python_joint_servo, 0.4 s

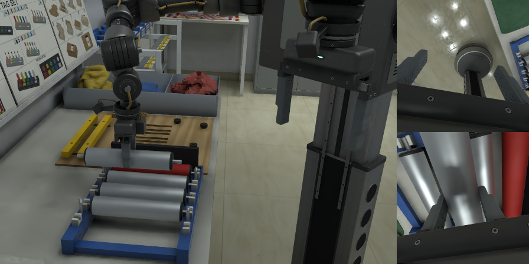R joints 82 42 -104 102 -72 -9 17, 485 -304 150, -1 0 -100, -74 -68 0, 49. L joints 130 27 -129 90 -72 35 147, 564 287 452, 0 0 -100, 0 -100 0, 110. Torso joints 874. Base. Camera 1097 598 691, -64 -66 -39, -73 68 3
right.servo_j([1.433, 0.732, -1.816, 1.779, -1.263, -0.164, 0.291])
right.gripper.move(0.049)
left.servo_j([2.262, 0.473, -2.245, 1.574, -1.256, 0.603, 2.559])
left.gripper.move(0.110)
torso.move(0.874)
base.move(0.000, 0.000, 0.000)

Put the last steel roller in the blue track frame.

right.servo_j([1.470, 0.457, -1.853, 1.524, -1.236, -0.080, 0.332])
right.gripper.move(0.039)
left.servo_j([2.264, 0.474, -2.244, 1.577, -1.256, 0.602, 2.561])
